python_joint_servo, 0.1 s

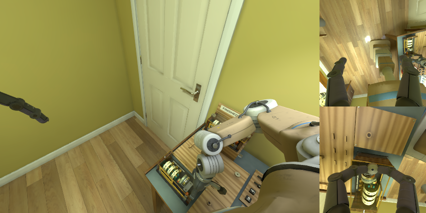R joints 52 50 -99 125 -70 -41 49, 183 -289 83, 0 0 -100, -34 94 0, 20, tips 0 -18 129, 0 18 129. L joints 147 3 -132 80 -68 62 -113, 400 160 530, 0 0 -100, 0 -100 0, 126, tips 0 75 146, 0 -74 147. Torso joints 668. Base. Head -30 40. Camera 88 -44 739, 66 -38 -65, -50 -87 0
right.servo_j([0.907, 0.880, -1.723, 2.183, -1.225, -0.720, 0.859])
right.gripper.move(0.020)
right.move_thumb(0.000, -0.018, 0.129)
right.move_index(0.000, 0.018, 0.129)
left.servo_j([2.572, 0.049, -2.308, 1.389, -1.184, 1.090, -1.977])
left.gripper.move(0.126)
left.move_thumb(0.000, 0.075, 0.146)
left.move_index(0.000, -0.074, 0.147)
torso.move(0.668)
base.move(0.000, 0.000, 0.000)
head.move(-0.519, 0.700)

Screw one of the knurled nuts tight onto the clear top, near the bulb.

right.servo_j([0.883, 0.876, -1.697, 2.173, -1.235, -0.732, 1.147])
right.gripper.move(0.005)
right.move_thumb(0.000, -0.002, 0.119)
right.move_index(0.000, -0.009, 0.112)
left.servo_j([2.572, 0.048, -2.309, 1.388, -1.184, 1.091, -1.978])
head.move(-0.518, 0.700)
